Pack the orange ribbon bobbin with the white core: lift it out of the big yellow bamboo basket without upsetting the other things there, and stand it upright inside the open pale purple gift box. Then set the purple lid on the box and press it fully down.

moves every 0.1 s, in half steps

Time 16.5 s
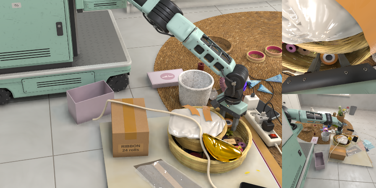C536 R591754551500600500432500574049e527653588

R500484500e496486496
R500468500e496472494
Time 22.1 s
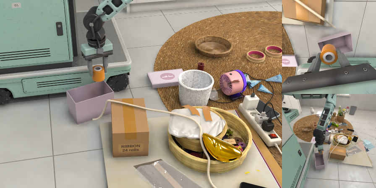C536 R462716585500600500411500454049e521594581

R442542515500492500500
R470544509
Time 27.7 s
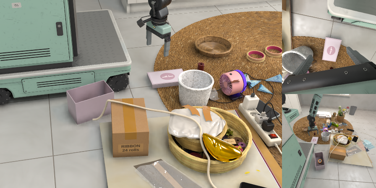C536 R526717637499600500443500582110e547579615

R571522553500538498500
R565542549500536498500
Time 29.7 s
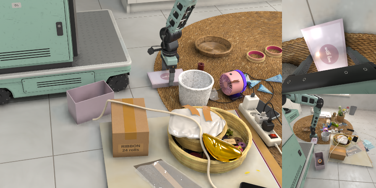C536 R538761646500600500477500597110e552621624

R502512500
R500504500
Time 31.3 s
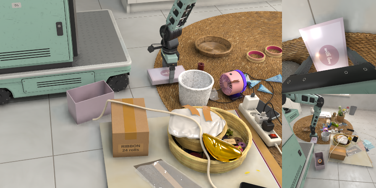C536 R538756646500600500477500597103e552618623

R500404500
R500392500e506396492
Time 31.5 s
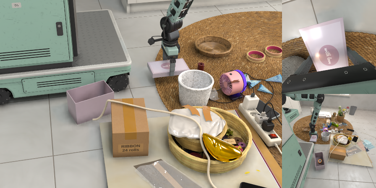C536 R538745646500600500477500597103e553609622

R498386500e498392496
R496386498e494386504
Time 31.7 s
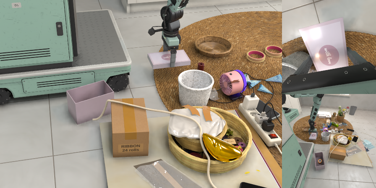C536 R538733646500600500477500597103e552597621

R490390494500496502500e488388508
R468408475500494502500
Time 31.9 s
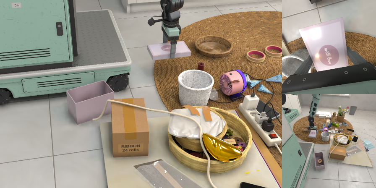C536 R537722645500600500476500597103e551585622

R441432455500494502500
R421462441502492504500
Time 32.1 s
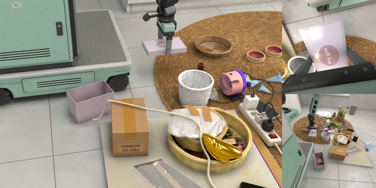C536 R529716639499600500474500596103e547578617

R413486434502492504500
R411498432500492504500e446514409
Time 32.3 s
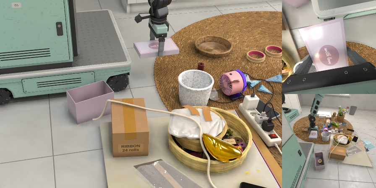C536 R520715632497600501471498596103e543577608

R409498430500490504500e440512411
R409498432502490504500
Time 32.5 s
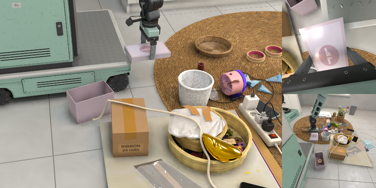C536 R510715625496600501467498594103e536579599

R409498432502490504500
R409500432500490504500
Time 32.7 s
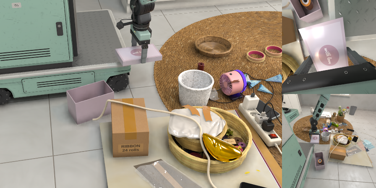C536 R501715617495600502463496593103e529579591

R409498432500490504500
R409498432502490504500
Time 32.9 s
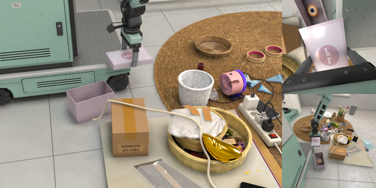C536 R491715610493600502460495592103e522580584

R409498432502490504500e411494440
R409498430500490504500e407492446
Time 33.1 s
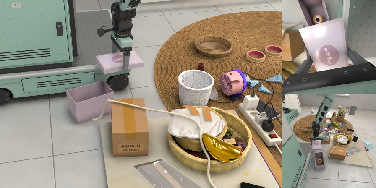C536 R481715603492600503457494590103e512579577

R409498430500492502500e407490454
R413498432500492502500e411488464
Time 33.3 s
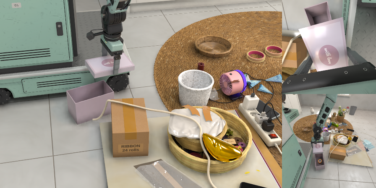C536 R472715596491600503454493588103e502578572

R413502432500494502500e411492468
R421516441500496502500e419510471
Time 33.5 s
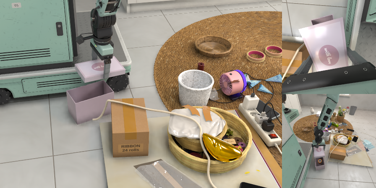C536 R463716589490600503452493587103e492577569

R435536457500496502500
R464554479
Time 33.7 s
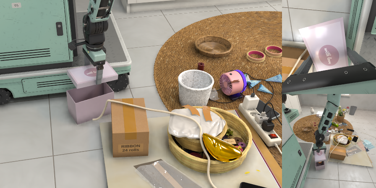C536 R457721585490599503451492587103e485580566

R486562494
R498556504
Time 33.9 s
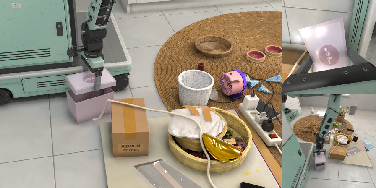C536 R456728585490599503451492587103e484587564

R500540504
R500522502
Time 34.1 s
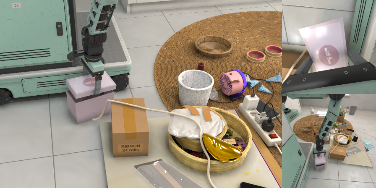C536 R456731585490599503451492587103e485593564

hold
hold
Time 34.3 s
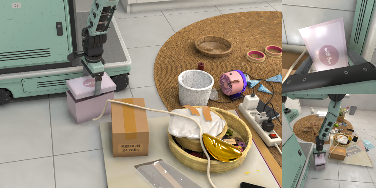C536 R456732585490599503451493587103e485594564

hold
R500506500
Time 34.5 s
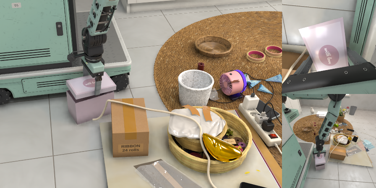C536 R456732585490599503451493587103e485594564

R500516500
R500518500
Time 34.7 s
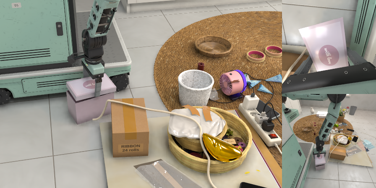C536 R456734585490599503451493587103e485596564

R500514500
R496508500
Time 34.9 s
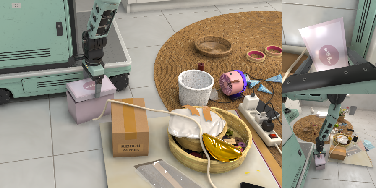C536 R456736585490599503451493587103e485597564

R492504502
R490500504
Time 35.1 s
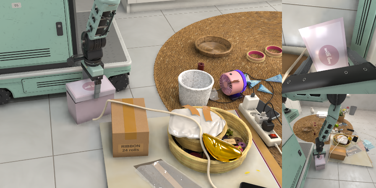C536 R455736585490599503451493587104e485598563

R490500504
R492500502
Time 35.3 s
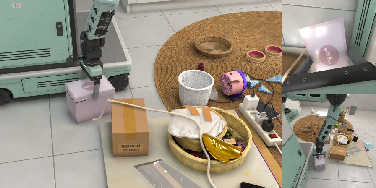C536 R454736586490599503451493587104e484599563

R494500502498500498500
R496500500494500496500
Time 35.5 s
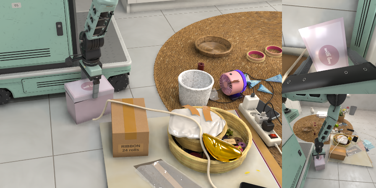C536 R453736586491600502451494587104e483599563

R496502502492500496496
R498506500494500494508e478512496
